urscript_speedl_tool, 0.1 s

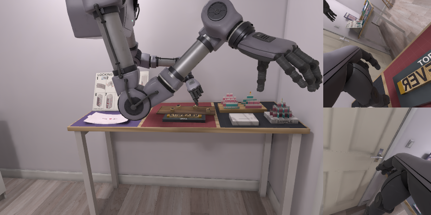R 278 107 479, 32 95 -2, 62 -23 -75, 96, tips 15 -12 123, 26 105 124, 5 106 125, -16 106 122, -40 102 103. L 193 345 1210, 41 91 -10, 4 10 99, 40, tips 15 -9 124, 24 -83 126, 5 -43 73, -11 -41 64, -27 -38 58. Base. Camera 462, -2 29 96, 100 6 0

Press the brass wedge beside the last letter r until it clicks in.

speedl(in_tool([0.000, 0.000, 0.000, 0.00, 0.00, 0.00]), a=5) # right
rq_move(0) # right
set_thumb([0.000, 0.000, 0.000]) # right
set_index([0.000, 0.000, 0.000]) # right
set_middle([0.000, 0.000, 0.000]) # right
set_ring([0.000, 0.000, 0.000]) # right
set_little([0.000, 0.000, 0.000]) # right
speedl(in_tool([-0.008, -0.009, -0.151, 0.00, 0.00, 0.00]), a=5) # left
rq_move(149) # left
set_thumb([0.000, 0.000, 0.000]) # left
set_index([0.000, 0.000, 0.000]) # left
set_middle([0.000, 0.000, 0.000]) # left
set_ring([0.002, 0.010, 0.014]) # left
set_little([0.000, 0.000, 0.000]) # left
set_base([0.000, 0.000, 0.00])
